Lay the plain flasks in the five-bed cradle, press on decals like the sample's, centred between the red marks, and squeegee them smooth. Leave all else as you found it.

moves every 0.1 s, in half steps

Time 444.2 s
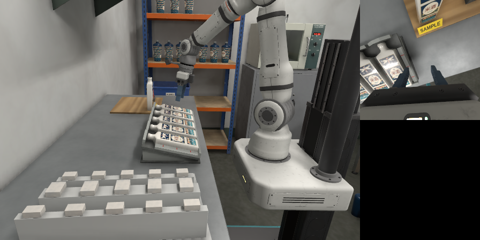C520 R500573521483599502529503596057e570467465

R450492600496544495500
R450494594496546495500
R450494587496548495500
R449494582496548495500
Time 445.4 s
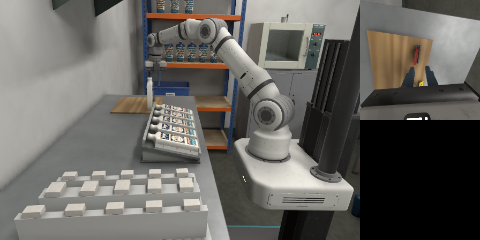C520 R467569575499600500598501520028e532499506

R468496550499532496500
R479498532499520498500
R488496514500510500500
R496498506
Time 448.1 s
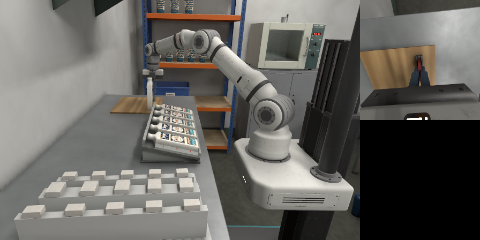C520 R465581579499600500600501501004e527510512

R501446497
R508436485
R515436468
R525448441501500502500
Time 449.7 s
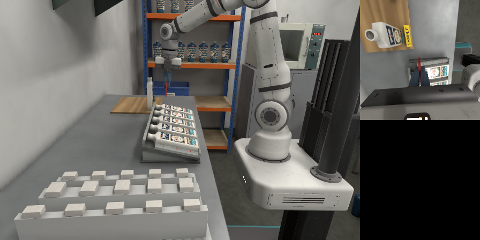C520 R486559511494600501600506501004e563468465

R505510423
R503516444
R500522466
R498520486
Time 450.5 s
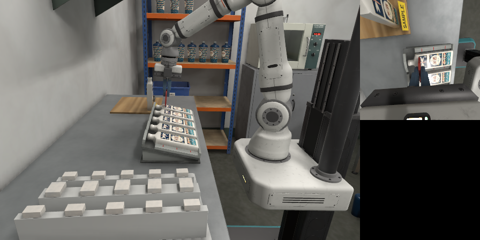C520 R487565498493600500600507501004e566467461

hold
R501502504
R502506508
R503510510
R500510506
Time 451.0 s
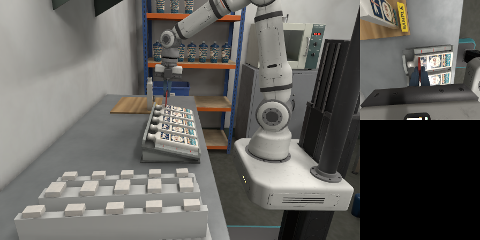C520 R487566500493600500600507501004e565468461

R498510501
R497510499
R497510499
R497512499
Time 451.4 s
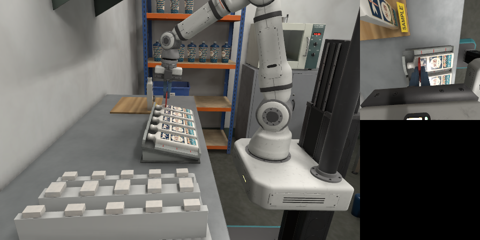C520 R487567500493600500600507501004e564468462

R502512499
R508512499
R519514500
R530518501
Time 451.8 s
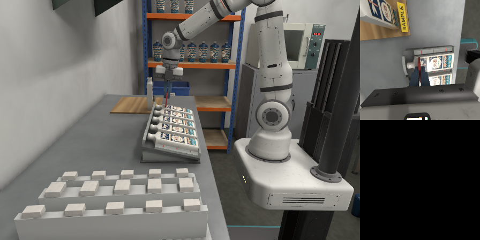C520 R487567500490599500599510501004e566467461

R538520500
R540520500
R540520500
R540520500
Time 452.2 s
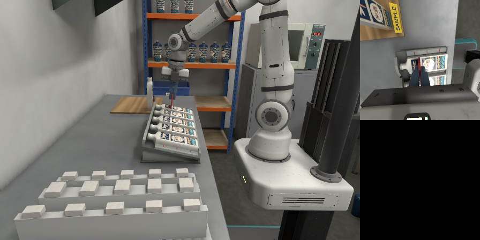C520 R494569500490600500600510501004e570467460

R535518499
R538520500
R542522501
R540520500
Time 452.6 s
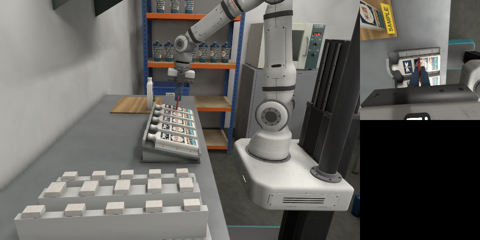C520 R500570500490599500599510501004e574466458

R540520500
R540520500
R538520500
R538520500
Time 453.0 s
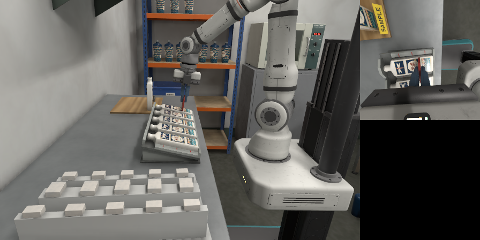C520 R506571500490599500599510501004e578465456

R538518500
R540520502
R538520500
R532518500
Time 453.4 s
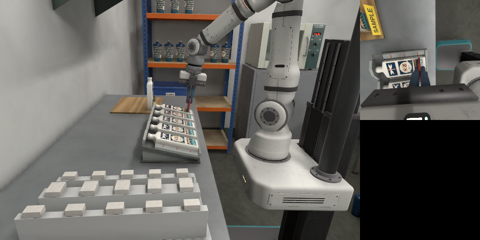C520 R512573500489599500599511501004e581465454

R525516498
hold
hold
hold
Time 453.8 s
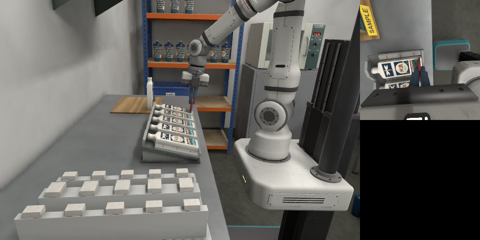C520 R514573500490600500600510501004e582465453

R506496498499500498500
R507490496499498496500
R489480485
R465474471499500498500
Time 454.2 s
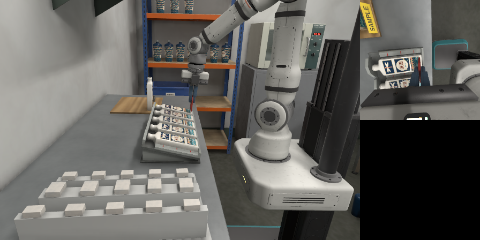C520 R513570498492600500600508502004e583465453

R442474458
R427480450
R421484445500500500500
R421486445
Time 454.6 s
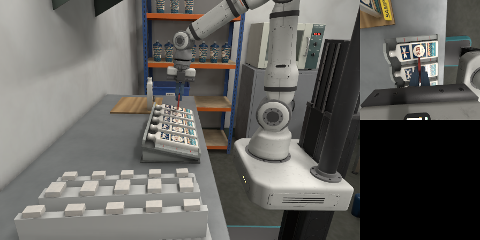C520 R498566487493600501600507501004e578465454

R430492451
R443498460
R465504476
R484508490
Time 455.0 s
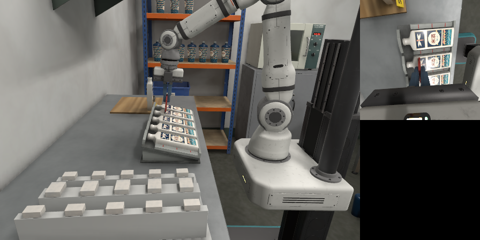C520 R487566480493600500600507501004e571466456

hold
R500502500
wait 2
R500502500
R497506499
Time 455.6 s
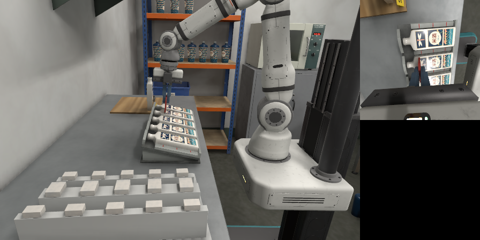C520 R487566480493600500600507501004e570466456

R497510499
R497510499
R498512501
hold
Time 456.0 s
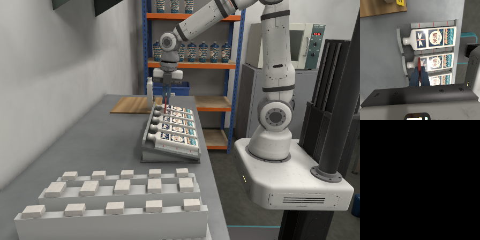C520 R487567480492600500600508501004e569466456

R502512499
R508512499
R519514500
R530518501
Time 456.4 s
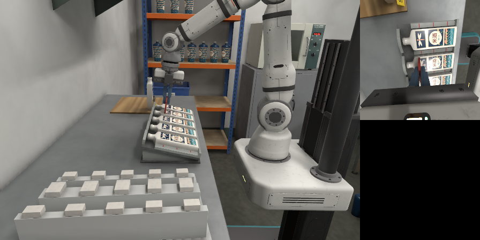C520 R488567480489599500599511501004e571466456

R538520500
R540520502
R540520502
R540520502
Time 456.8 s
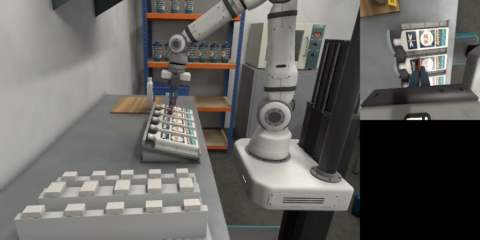C520 R494569480490599500599510501004e576466454

R538520500
R540520500
R544522500
R540520502
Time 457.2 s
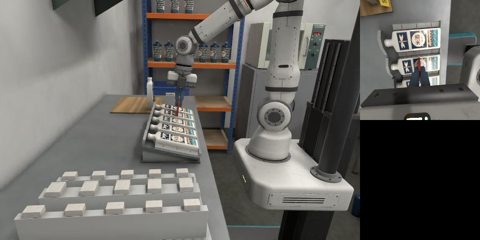C520 R500570480489599500599511502004e581465453

R540520502
R540520502
R542520501
R540520502
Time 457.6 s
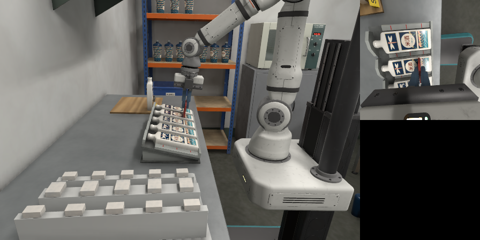C520 R507572480490600500600510502004e585465451

R536518501
R542520501
R540520500
R532518500
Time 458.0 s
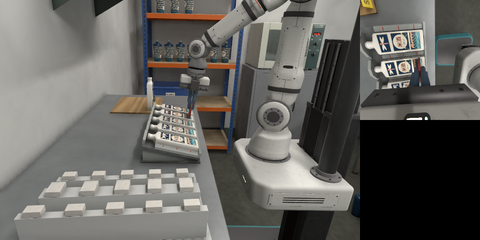C520 R513573481490599500599510501004e590465449

R525518500
hold
R510514499
hold
hold
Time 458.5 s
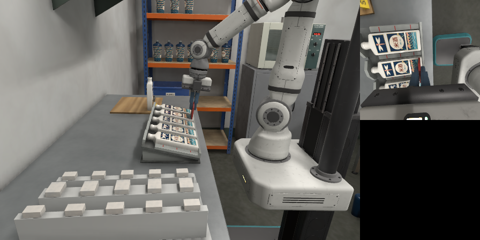C520 R514573481490599500599510501004e591465449

R506494498499500496500
R508488493498500494500
R490482476
R471480455
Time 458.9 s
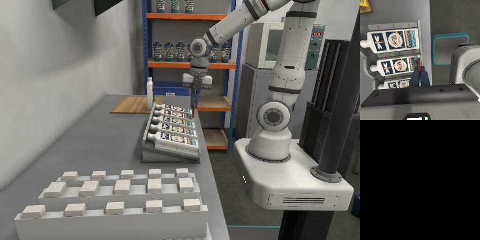C520 R514571478492600500600508501004e592466449

R453482438
R444490430500500500500
R447496435
R458502448
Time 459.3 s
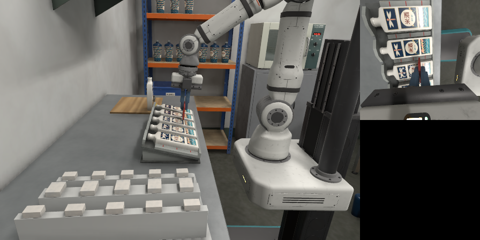C520 R505569466493600500600507501004e587465451

R474508471
R486514488
hold
R498500501
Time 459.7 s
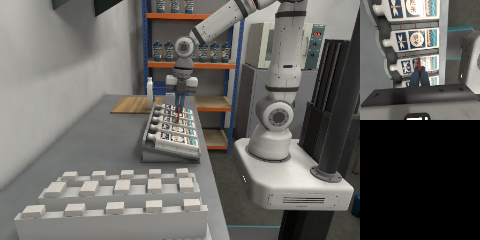C520 R500570461493600500600507501004e583465452

R487488500
R470476499
R449476500
R437484499
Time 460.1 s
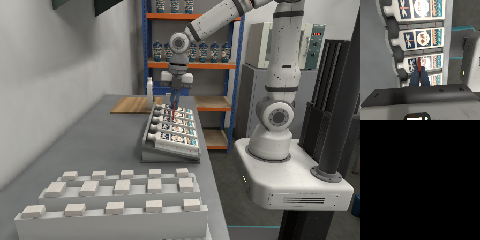C520 R494566461493600500600507501004e579465452

R454496500
R479506500
R494506500
hold
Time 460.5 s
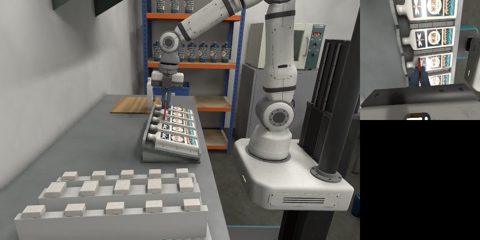C520 R487567461493600500600507501004e573466453

hold
hold
hold
R500504500
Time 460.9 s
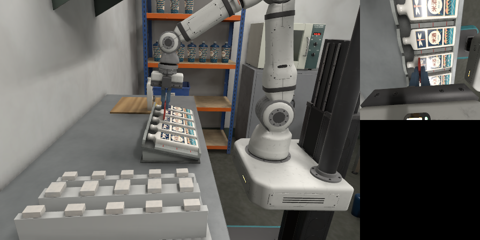C520 R487567461493600500600507501004e573466453

R498506501
R498508501
R498510501
R497512499
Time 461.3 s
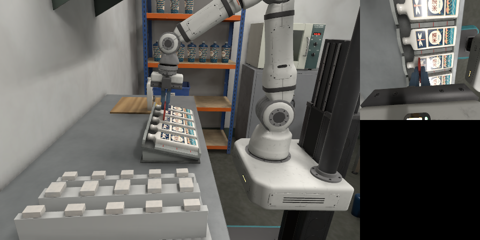C520 R487567461493600500600507501004e572466453

R498512501
R504512501
R513514500
R523516501
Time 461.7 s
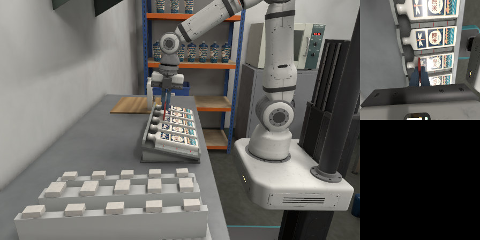C520 R487567461491600500600509501004e574466453

R536518501
R544520500
R540520500
R538518500
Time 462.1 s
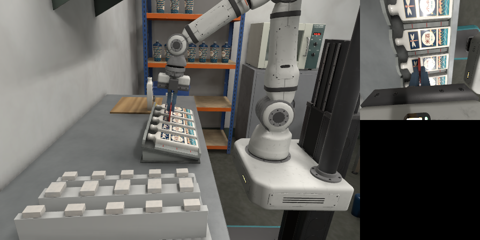C520 R493569461490599500599510501004e579465452

R540518500
R538518500
R542520501
R540520502
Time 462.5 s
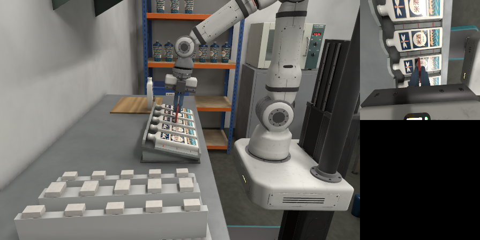C520 R499570461489599500599511501004e585465452

R540520502
R540520500
R540520500
R540520502
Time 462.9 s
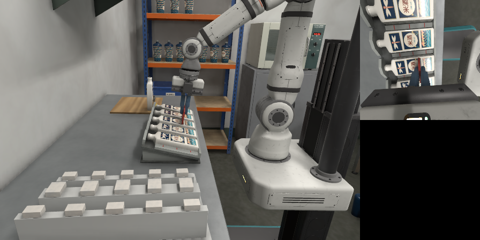C520 R505571461489599500599511501004e590465451

R540518502
R538518500
R542520499
R536518501
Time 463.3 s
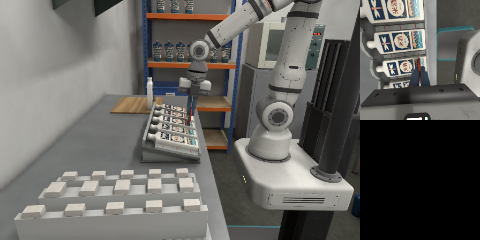C520 R511573461489599500599511501004e595466450

R530518501
R521516500
hold
hold
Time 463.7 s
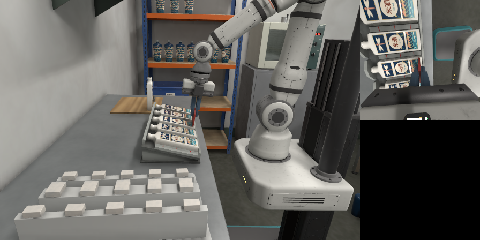C520 R514574461490600500599510501004e597466450

R506496500499500498500
R507490496500500494500
R489480485
R465474471
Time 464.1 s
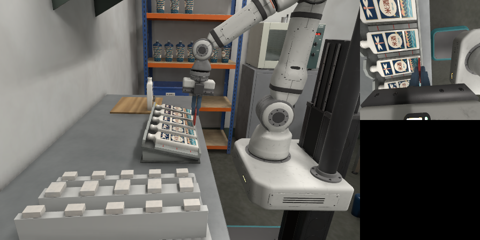C520 R514571460493600500600507501004e597466450

R445476459
R429482449
R421484444
R421484445
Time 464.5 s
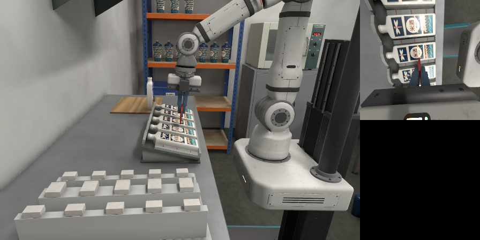C520 R500567450493600500600507501004e585465452

R432490451
R443498462
R465504478
R484508490
